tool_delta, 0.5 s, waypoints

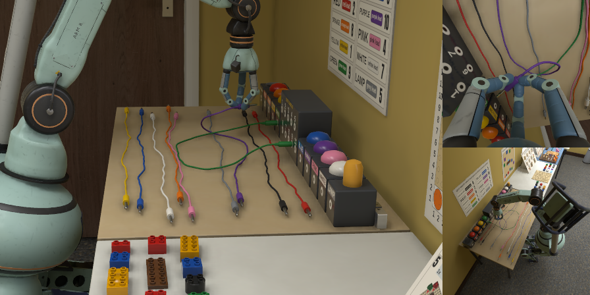R 54 453 1852, -1 100 0, -77 0 64, 7, tips 0 -13 145, 8 8 143, -4 8 142. Base. Camera 1292, 0 29 96, 100 -1 0

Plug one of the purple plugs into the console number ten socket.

R579407510499501539516t500528481i473480474m523481477 B500500500
